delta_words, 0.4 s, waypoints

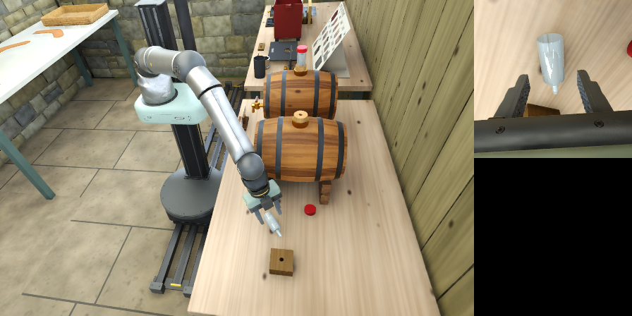R 32 802 552, 22 97 -9, 90 -17 39, 56. Base. Camera 868, -7 69 72, 100 10 0

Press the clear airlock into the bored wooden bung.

R right 9 down 43 near 2 tipaway 0
